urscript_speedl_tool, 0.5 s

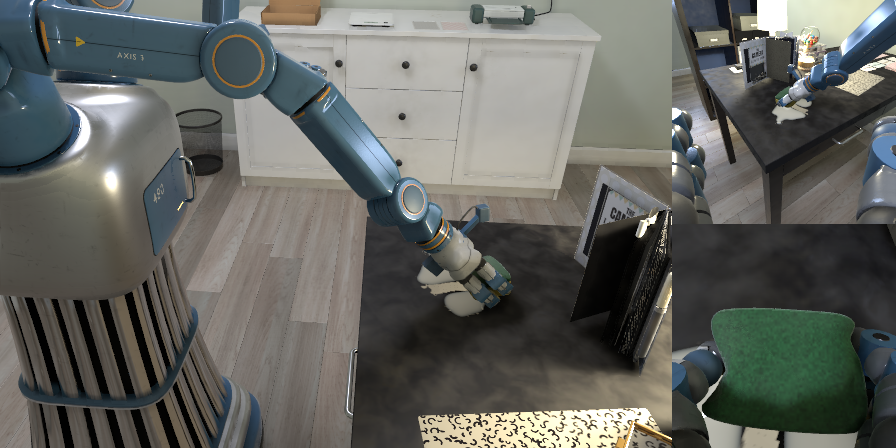R 250 572 756, 71 70 8, 20 -9 -98, 71, tips 0 -47 115, 16 46 118, -13 47 117. L -84 345 1069, 76 13 -64, -63 -8 -77, 115, tips 0 72 116, 15 -71 117, -15 -71 117. Camera 1357, 0 53 85, 100 0 0

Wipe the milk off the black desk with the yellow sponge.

speedl(in_tool([-0.116, -0.029, -0.123, 0.00, 0.00, 0.00]), a=5) # right
rq_move(129) # right
set_thumb([0.000, 0.000, 0.000]) # right
set_index([0.000, 0.000, 0.000]) # right
set_middle([0.000, 0.000, 0.000]) # right
speedl(in_tool([0.000, 0.000, 0.000, 0.00, 0.00, 0.00]), a=5) # left
rq_move(0) # left
set_thumb([0.000, 0.000, 0.000]) # left
set_index([0.000, 0.000, 0.000]) # left
set_middle([0.000, 0.000, 0.000]) # left
